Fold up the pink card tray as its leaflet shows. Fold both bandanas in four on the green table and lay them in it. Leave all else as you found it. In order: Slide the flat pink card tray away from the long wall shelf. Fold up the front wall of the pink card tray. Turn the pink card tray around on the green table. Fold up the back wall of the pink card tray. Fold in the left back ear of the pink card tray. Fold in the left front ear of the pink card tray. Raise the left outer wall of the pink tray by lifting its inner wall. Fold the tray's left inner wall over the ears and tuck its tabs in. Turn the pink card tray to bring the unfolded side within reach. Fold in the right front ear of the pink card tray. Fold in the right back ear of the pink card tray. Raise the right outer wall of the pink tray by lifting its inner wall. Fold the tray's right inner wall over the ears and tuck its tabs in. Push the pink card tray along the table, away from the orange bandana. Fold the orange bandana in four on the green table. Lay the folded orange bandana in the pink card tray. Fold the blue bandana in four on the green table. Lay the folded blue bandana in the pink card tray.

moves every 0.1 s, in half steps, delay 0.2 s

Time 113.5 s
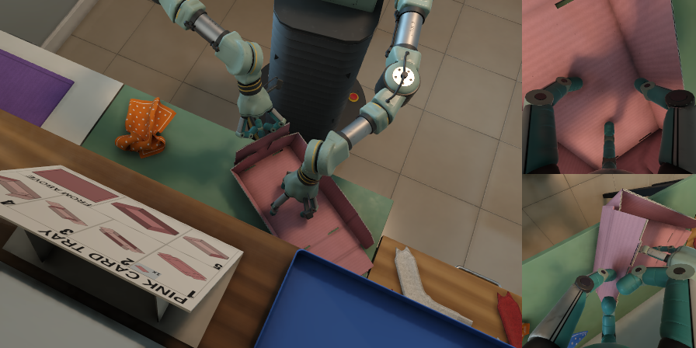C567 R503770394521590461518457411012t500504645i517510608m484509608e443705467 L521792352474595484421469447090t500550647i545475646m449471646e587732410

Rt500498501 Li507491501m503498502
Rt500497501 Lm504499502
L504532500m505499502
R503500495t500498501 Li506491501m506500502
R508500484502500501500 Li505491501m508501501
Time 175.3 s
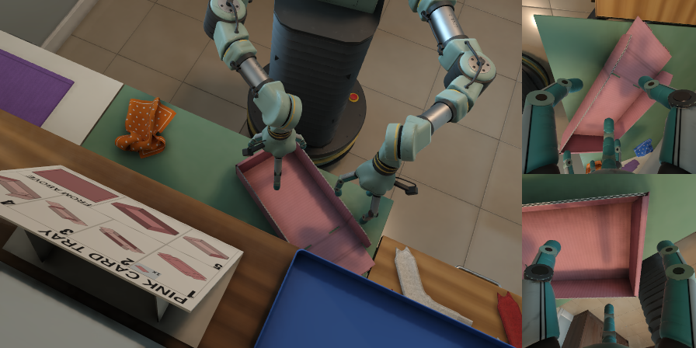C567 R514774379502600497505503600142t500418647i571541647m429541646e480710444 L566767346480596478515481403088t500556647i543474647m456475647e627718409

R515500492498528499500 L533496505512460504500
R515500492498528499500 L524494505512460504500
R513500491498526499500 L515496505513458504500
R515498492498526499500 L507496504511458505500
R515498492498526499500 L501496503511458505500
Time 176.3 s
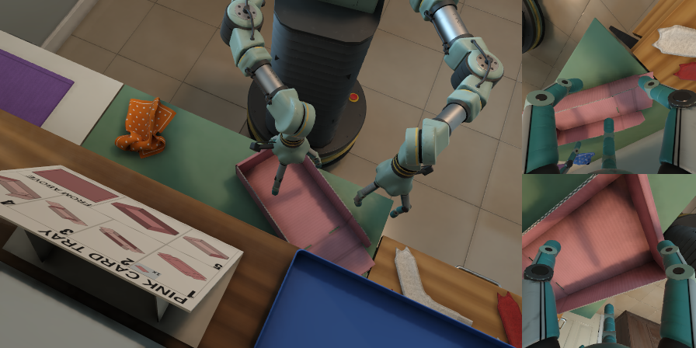C567 R521775373502600494547504588142t500418647i571541647m429541646e490713441 L577767347485598486573501432088t500556647i543474647m456475647e630717410

R509498496498528499500 L499496502512458504500
R509498496498528499500 L498496504511458505500
R508498497498528499500 L498496504511458505500
R507498499498526499500 L498498504511460505500
R506498501499526497500 L499498502513460504500
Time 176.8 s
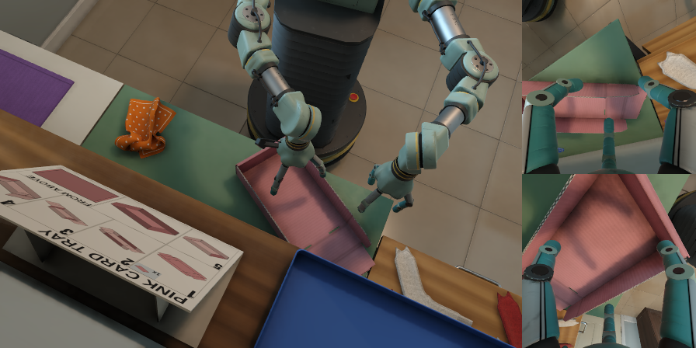C567 R524775370502600493565504576142t500418647i571541647m429541646e494714440 L576767347486598490591509460088t500556647i543474647m456475647e627717409

R504498500499528497500 L501498503513460504500
R504498502498528499500 L500496504512458504500
R503498504498526499500 L500496504512460504500
L498496504507474504500
R498498504500508500500 L498496504504488502500
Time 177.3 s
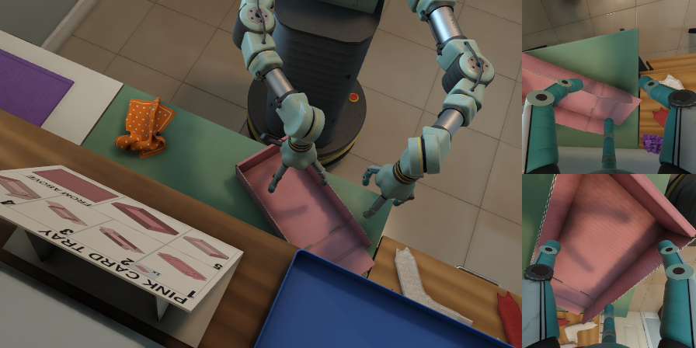C567 R526775369501600492580504560142t500418647i571541647m429541646e497714440 L576767347484599495599516493088t500556647i543474647m456475647e625718408

R497498505
hold
hold
hold
hold
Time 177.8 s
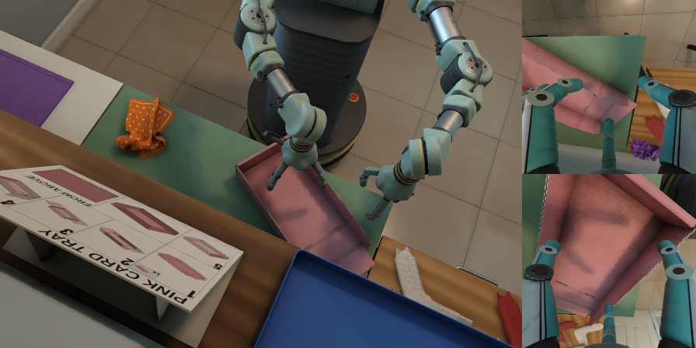C567 R526775369500600492584504554142t500418647i571541647m429541646e497715440 L576767347483599497598517505088t500556647i543474647m456475647e624718408

R499496506 L498496504
R497496510 L496496504
hold
R496496509
hold
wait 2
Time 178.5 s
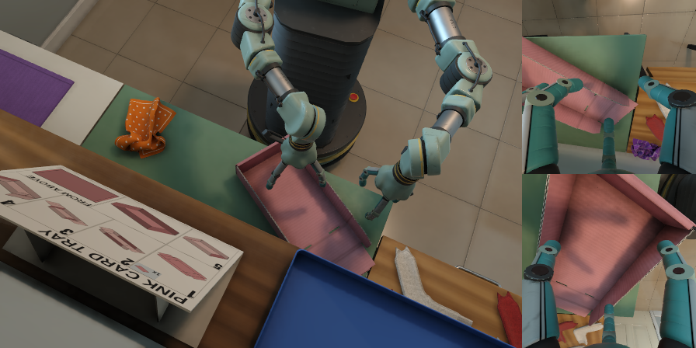C567 R525775370500600492584504554142t500418647i571541647m429541646e496714440 L576766347483599496598517505088t500556647i543474647m456475647e624718408

Rt500500499i501500499m499500500
Rt500494497i506503497m494503498
Rt500484490i514508491m486508492
Rt500477484i521512485m480511486
Rt500478483i520512484m481511484
hold
Rt500494495
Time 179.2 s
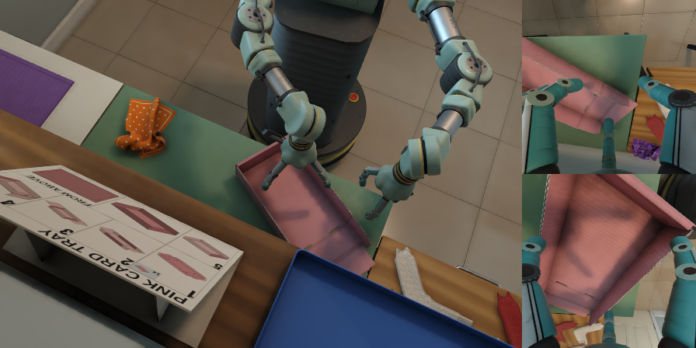C567 R525775370500600492584504554142t500400635i586549637m414549638e496714440 L576766347483599497598517505088t500556647i543474647m456475647e624718408

Rt500499498
hold
Lt500499500
Lt500486504i494503504m506503504
Lt500462505i487506507m512508506
Lt500440499i476511508m522514508
Lt500428483i475511506m523514505
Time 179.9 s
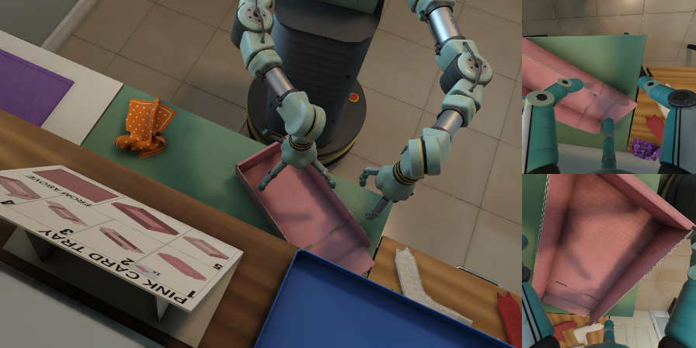C567 R525775370500600492584504554142t500392627i596555629m406554630e496714440 L576766347483599497598517505086t500553648i542474647m457475648e624718408

Lt500444478i481508502
Lt500469483i490505500m510506500
Lt500488491i492505498m506504499
Lt500502501i493505494m507504495
Lt500514508i494506481m508504482
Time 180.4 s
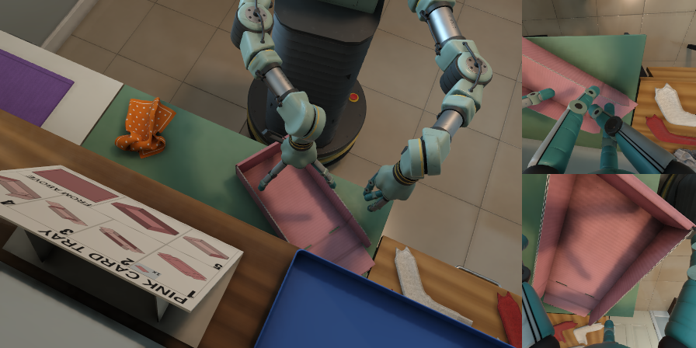C567 R525775370500600492584504554142t500392627i596555629m406554630e496714440 L576766347483599497598517505033t500471634i517485656m481489656e624718408

Lt500526513i498505464m502501463
Lt500524511i508499460m496497458
Lm492495470
Lt500513507
Lt500510504m497497497
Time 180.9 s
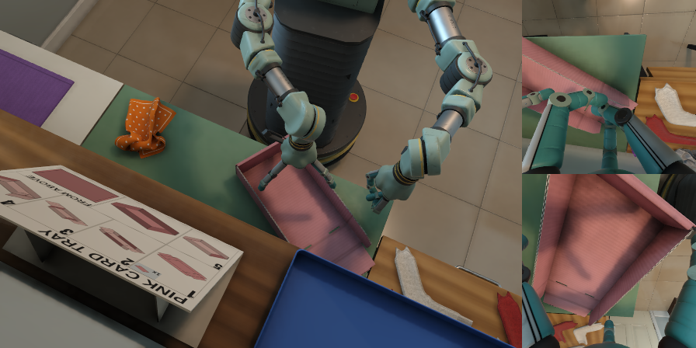C567 R525775370500600492584504554142t500392627i596555629m406554630e496714440 L576766347483599497598517505015t500481637i513495627m486495627e624718408

Lt500506502i501499498m499499498
R501502503t500501501i499499501m501499501 Lt500505502
R501514498498500499500t500504503i495497504m505497504 Lm500500498
R501528494t500501501i499499501m501500501
R500540496t500501501i499499501
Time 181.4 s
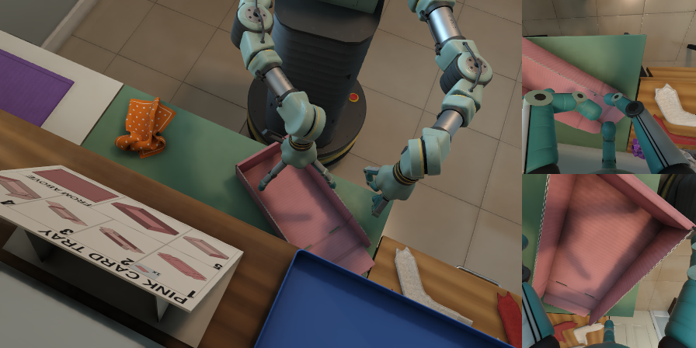C567 R525775370500600492584504554142t500392627i595555629m406554630e496714440 L576766347483599496598517505009t500500647i516490609m484491609e624718408

R500548500
R498552504m499500499
R497550505
R497546505 L498496504
R499542506
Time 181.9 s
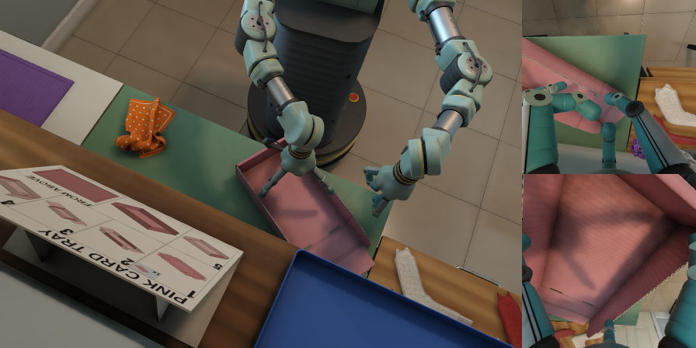C567 R526784368501600491584504554142t500394629i594554630m407554631e498720439 L576766347483599497598517505009t500500647i516490609m484491608e624718408

R499534506
R500524504
R500514504
R500506504
hold
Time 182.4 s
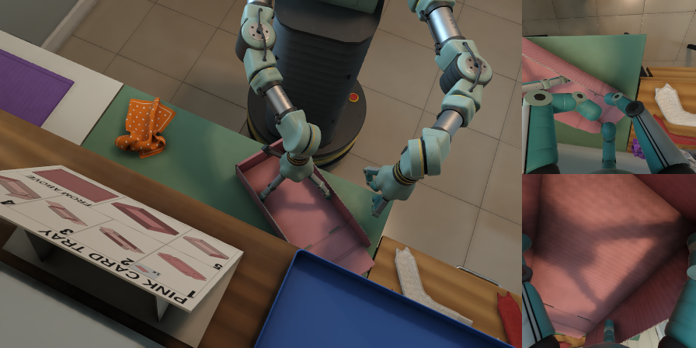C567 R526794368501600491584504554142t500394629i594554630m407553631e498726439 L576766347483599497598517505009t500500647i516490609m484491608e624718408

R497498505
hold
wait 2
R494496508501494498500
R490496511501488498500
R485496513500484500500
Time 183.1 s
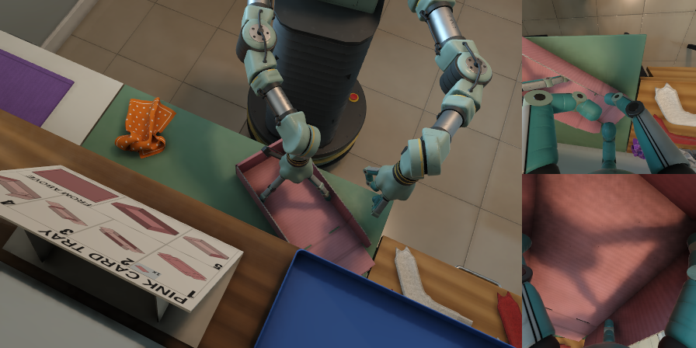C567 R526795368501600491584504554142t500394629i594554630m407553631e499727439 L576766347483599497598517505009t500500647i516490609m484491608e624718408

R483498512502482501500
R480498513501480503500
R480498513502480501500
R479498512501478503500
R476498512502476501500
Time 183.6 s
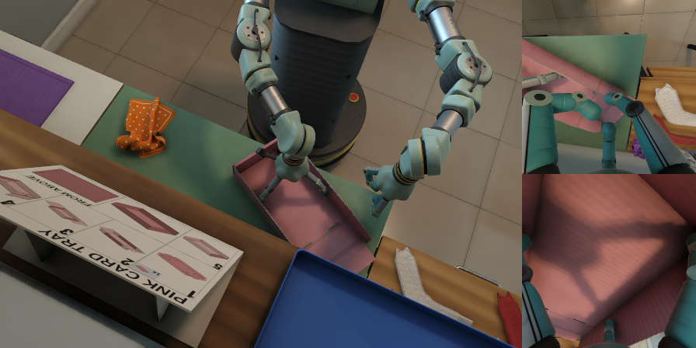C567 R523795370502600492577504563142t500394629i593554631m407553631e495727439 L576766347483599497598517505009t500500647i516490609m484491608e624718408

R476498512501474503500
R474498512502472501500m500501500
R474498512501472503500t500499499
R474498512502472501500m500502499
R474500512502472501500
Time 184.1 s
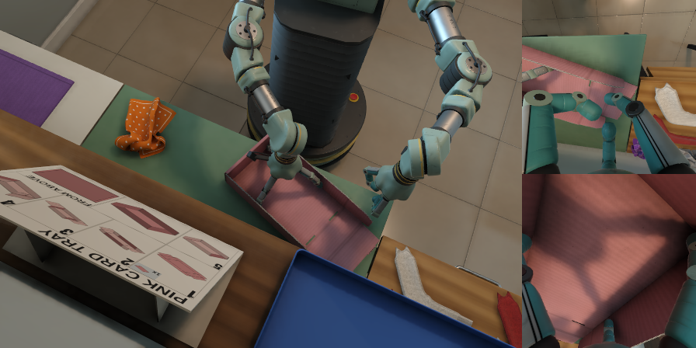C567 R518796371501600494564504577142t500394629i593553631m407553631e490726440 L576766347483599497598517505009t500500647i516490609m484491608e624718408

R472500511502470501500
R472500511501470503500
R472500511501468503500m499502499
R473498509502470501500
R473498509504470502500t500498499
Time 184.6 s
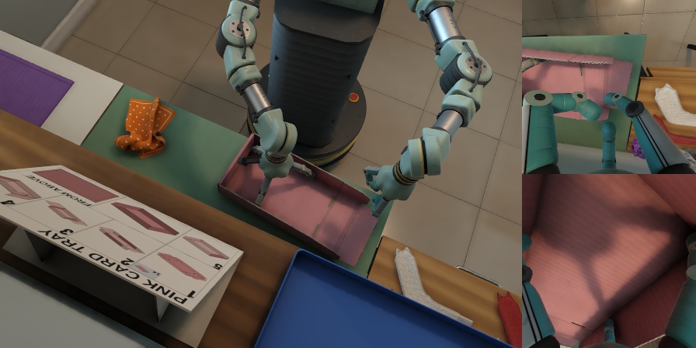C567 R512796373501600495544504590142t500394629i593553631m408553631e485726441 L576766347483599496598517505009t500500647i516490609m484491608e624718408

R474500507504470502500
R474500507502470501500m499502498
R474500507502470501500
R474500507502470501500
R475498505502470501500
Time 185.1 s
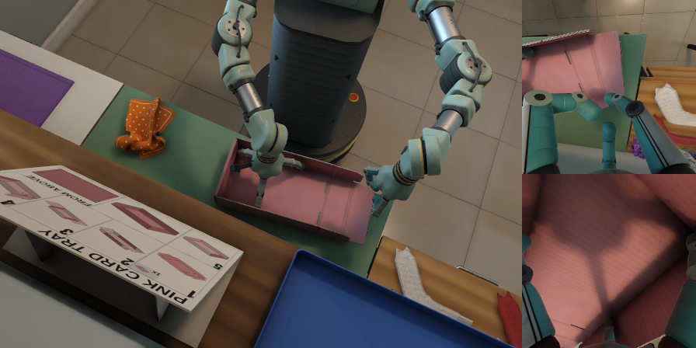C567 R506796374501600497522502598142t500394629i593553631m407553631e483725442 L576766347483599497598517505009t500500647i516490609m484491608e624718408

R477498506502472501500
R479498505502474501500
R479500505502474501500
R481500506502476501500
R482500504502478501500t500500499
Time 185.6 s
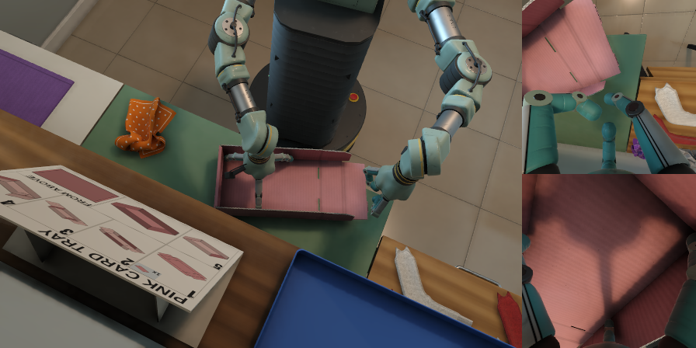C567 R501797374501600499499501600142t500393629i593553631m407554631e481725442 L576766347483599497598517505009t500500647i516490609m484491608e624718408

R484498505500480500500
R485498504500480500500
R487498504500482500500t500500501
R489498504500484500500m498501499
Rt500500501m499500499
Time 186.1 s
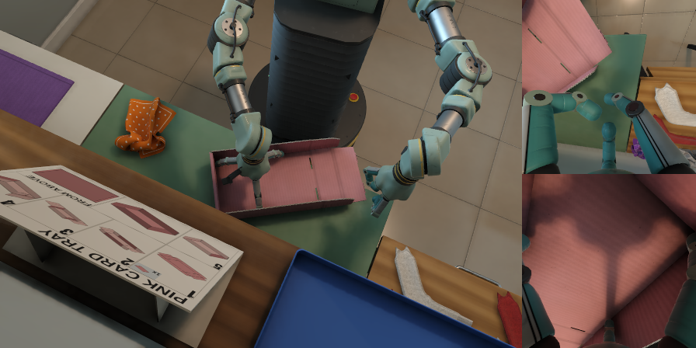C567 R497797374501600500482500598142t500393628i593553631m408554631e481725442 L576766347483599497598517505009t500500647i516490609m484491608e624718408

Rm499500499
hold
hold
R499492506499506502500t500511508i493496504m508496505
R499486506499512502500i490494507m511493508
R497478505499512502500t500514510i490494507m511494508
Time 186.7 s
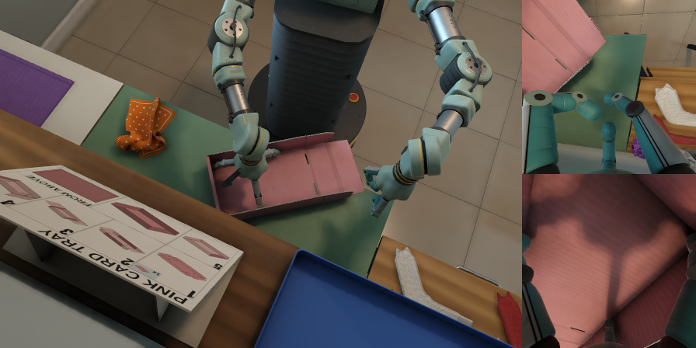C567 R496797374501600501475500597142t500393629i593553631m407554631e481726442 L576766347483599497598517505009t500500647i516490609m484491608e624718408

R499476506t500511508i490495508m510494508
R499476506t500509507i489494508m510494508
R499480506t500509506i490494508m510494507
R498484504t500509505i489494506m510494506
Rt500509503i490494504m511494503
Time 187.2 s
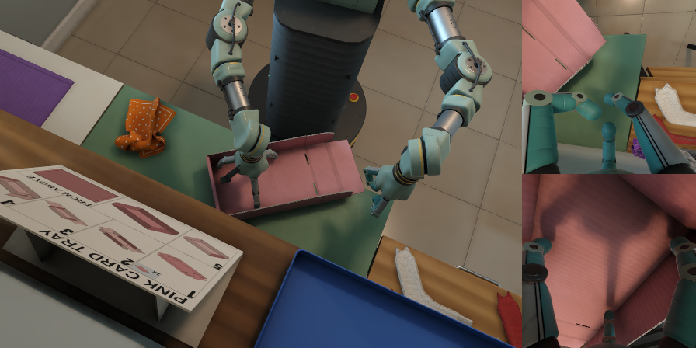C567 R496793374500600500481500598142t500410642i580546641m421546641e480723443 L576766347483599497598517505009t500500647i516490609m484491608e624718408

R500492504t500507501i489494501m509495501
R497496505t500506500i495497500m505497500
Rt500504500i496498500m503498500
R494498504t500502500i498499500m503498500
R494498504t500507504i483491503m517490503
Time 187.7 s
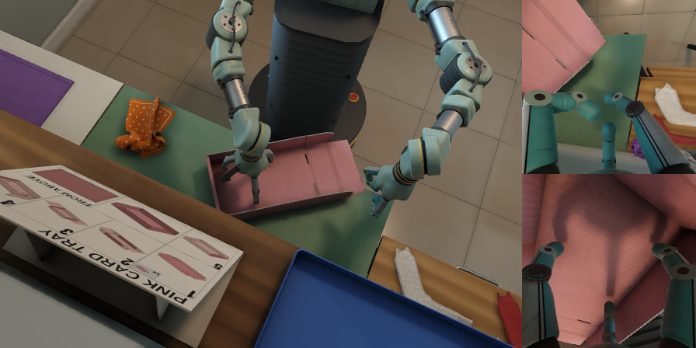C567 R495792374500600500481500598134t500423647i564537647m436537647e480722443 L576766347483599497598517505009t500500647i516490609m484491608e624718408

R492498503t500499500i499500500m501500500
R492500503t500505500i494497501m505497501
R492500503t500499497i508504498m492505498
R492500503t500500499
R492498503
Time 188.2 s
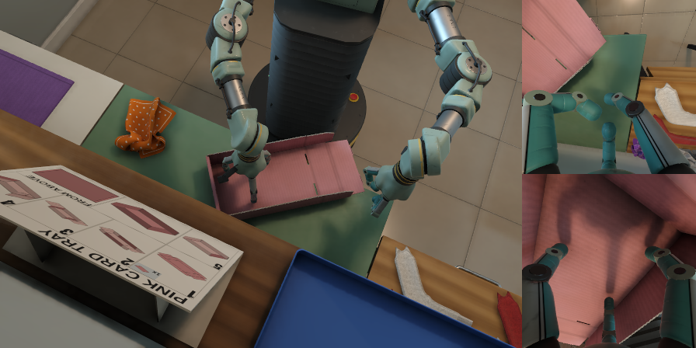C567 R494792373500600500481500598122t500427648i558534648m443533648e480722442 L576766347483599497598517505009t500500647i516490609m484491608e624718408

R494498504t500499500
R494498504
hold
R497498505
R499502506
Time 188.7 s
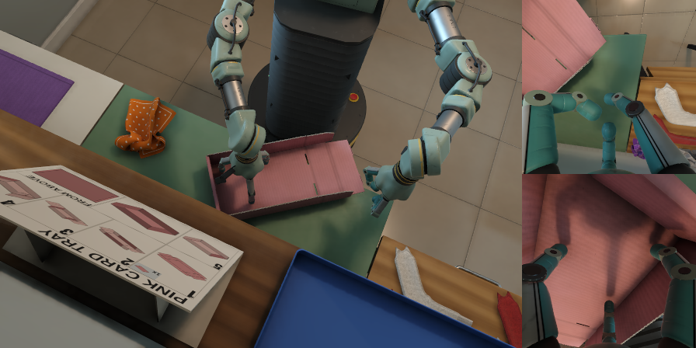C567 R492792373500600500481500598129t500427647i563536646m437536647e481723442 L576766347483599497598517505009t500500647i516490609m484491608e624718408

R499506506
R499508506
R499506506
hold
hold
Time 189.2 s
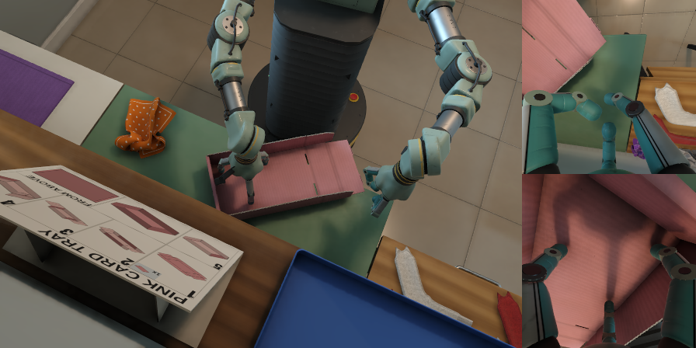C567 R492793373500600500481500598129t500427647i563536646m437536646e481724442 L576766347483599497598517505009t500500647i516490609m484491608e624718408

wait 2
R499502506
R499508506
R499514506
R499516506
R499520506
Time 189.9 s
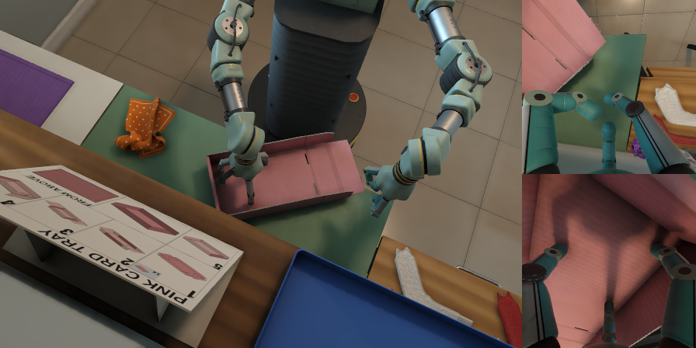C567 R492794373500600500481500598130t500427647i563536646m437537646e481725442 L576766347483599496598517505009t500500647i516490609m484491608e624718408

R499522506
Rm499500501
hold
Ri500500501
hold
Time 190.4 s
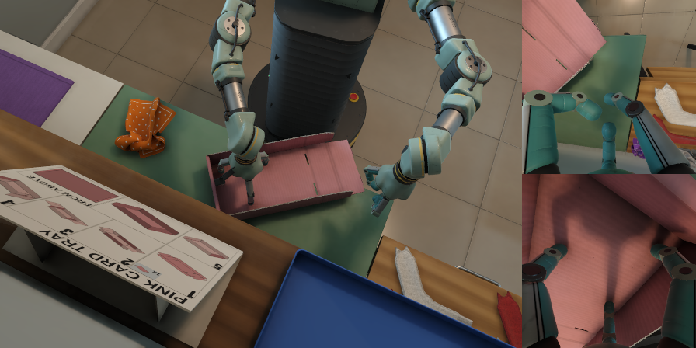C567 R492795373500600500481500598130t500427647i563536646m437537646e482725442 L576766347483598496598517505009t500500647i516490609m484491608e623718408

hold
R499524506 L476514508
R499526506 L454532515498502499500
Rt500501500i501501500 L437544518498504499500
L436546517
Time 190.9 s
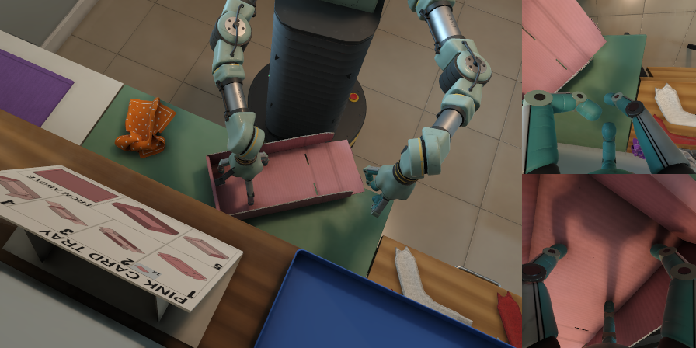C567 R492794373500600500481500598130t500427646i563536647m437537647e482725442 L574768348483599496598517505009t500500647i516490609m484491608e622720408

Rm499499500 L440548517500504500500
L449552517
R499526506 L468560515e479550501
L484564514e496552504
Rt500501501m498499501 L497546519
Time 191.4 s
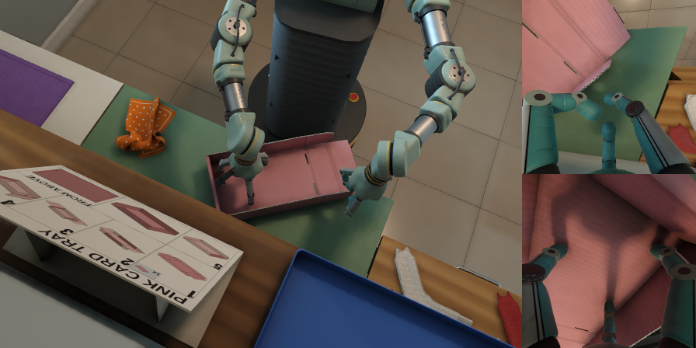C567 R492794373500600500481500598130t500427646i563537647m437537646e483725442 L562778351483599496599517502009t500500647i516490609m484491608e616726407

L500520527
L498502535
L495498540
L490496542500500500500
Ri502500501 L485496539
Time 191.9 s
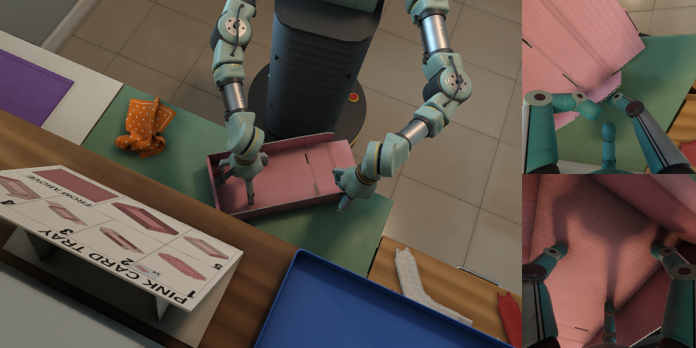C567 R492794373500600500480500598130t500427647i563537647m437537647e482725442 L560787356483599496599517502009t500500647i516490609m484491608e619733408

L478496538
L473496536t500499500
Ri502500500m498498499 L469496531
L466496528
L462496523t500499499
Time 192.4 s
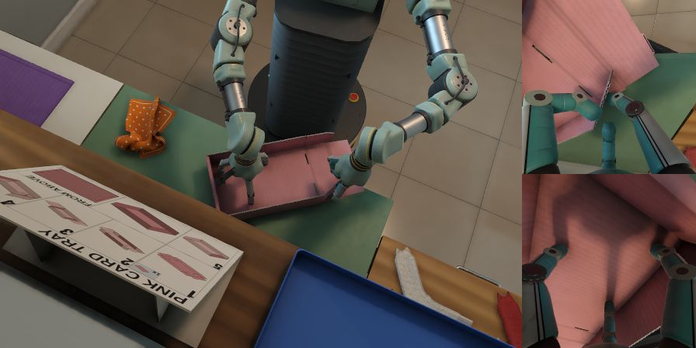C567 R492794373500600500481500598130t500427647i563537647m437537647e483725442 L557786364483598496599517502009t500501647i516490609m484491608e623734408

Ri502500499 L460498518
L458498512
Rm498498501 L458498508
L457498501
L457498496
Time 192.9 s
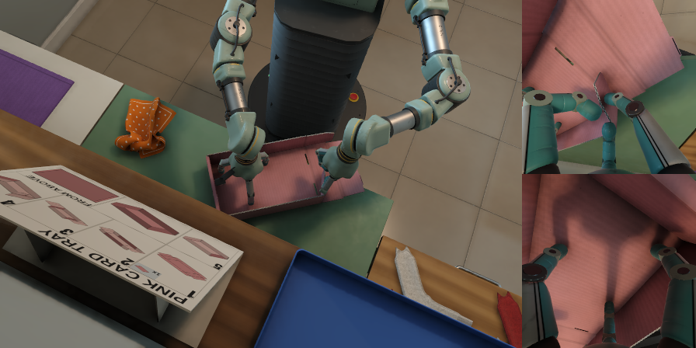C567 R492794373500600500480500598130t500427647i563537647m437537646e482725442 L548786369483598496599517502009t500500647i516490609m484491608e618735408

L457498492
Ri503499500 L460498487
Rm498497501 L462498481
L465500476t500498499
Rt500501500 L471500474
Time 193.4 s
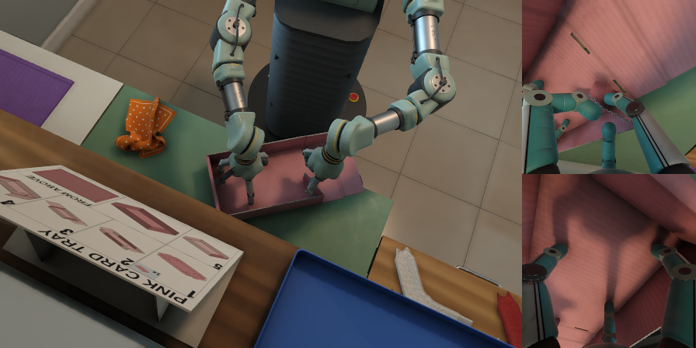C567 R492794373500600500480500598130t500427647i563537646m437537646e482725442 L539786368483599496599517502009t500500647i516490609m484491608e608734408

L475500474
L479500474
Rt500501500m497498500 L484500474
L489500477
Ri503500500 L492500480t500501500
